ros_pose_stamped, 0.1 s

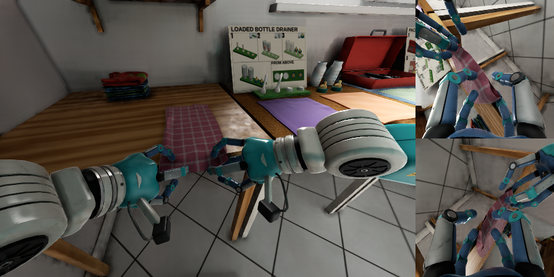R 363 -83 761, 48 67 -57, 67 14 73, 40, tips 0 -28 122, 26 0 122, 0 25 122, -26 0 122. L 372 20 758, 61 -54 -58, -69 0 -73, 38, tips 0 26 123, 26 0 123, 0 -26 123, -27 0 123. Base. Head -11 37. Camera 162 -17 996, 78 -16 -60, -20 -98 0
right_pose: {position: {x: 0.3625, y: -0.0832, z: 0.7610}, orientation: {x: 0.460, y: 0.756, z: 0.465, w: 0.031}}
right_gripper: {position: 0.0395}
right_thumb: {thumb_x: 0.0000, thumb_y: -0.0275, thumb_z: 0.1222}
right_index: {index_x: 0.0256, index_y: 0.0000, index_z: 0.1223}
right_middle: {middle_x: 0.0000, middle_y: 0.0254, middle_z: 0.1224}
right_ring: {ring_x: -0.0258, ring_y: 0.0000, ring_z: 0.1221}
left_pose: {position: {x: 0.3724, y: 0.0196, z: 0.7581}, orientation: {x: -0.545, y: 0.702, z: -0.451, w: 0.085}}
left_gripper: {position: 0.0384}
left_thumb: {thumb_x: 0.0000, thumb_y: 0.0255, thumb_z: 0.1232}
left_index: {index_x: 0.0264, index_y: 0.0000, index_z: 0.1230}
left_middle: {middle_x: 0.0000, middle_y: -0.0262, middle_z: 0.1230}
left_ring: {ring_x: -0.0273, ring_y: 0.0000, ring_z: 0.1226}
base: {forward: 0.0000, left: 0.0000, turn_left: 0.000}
head: {pan: -0.200, tilt: 0.649}

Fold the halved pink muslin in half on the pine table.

right_pose: {position: {x: 0.3638, y: -0.0807, z: 0.7677}, orientation: {x: 0.460, y: 0.756, z: 0.465, w: 0.031}}
right_gripper: {position: 0.0367}
right_thumb: {thumb_x: 0.0000, thumb_y: -0.0256, thumb_z: 0.1227}
right_index: {index_x: 0.0236, index_y: 0.0000, index_z: 0.1224}
right_middle: {middle_x: 0.0000, middle_y: 0.0229, middle_z: 0.1226}
right_ring: {ring_x: -0.0234, ring_y: 0.0000, ring_z: 0.1221}
left_pose: {position: {x: 0.3734, y: 0.0179, z: 0.7649}, orientation: {x: -0.545, y: 0.701, z: -0.451, w: 0.085}}
left_gripper: {position: 0.0303}
left_thumb: {thumb_x: 0.0000, thumb_y: 0.0206, thumb_z: 0.1211}
left_index: {index_x: 0.0193, index_y: 0.0000, index_z: 0.1204}
left_middle: {middle_x: 0.0000, middle_y: -0.0192, middle_z: 0.1204}
left_ring: {ring_x: -0.0207, ring_y: 0.0000, ring_z: 0.1205}
base: {forward: -0.0001, left: 0.0000, turn_left: 0.000}
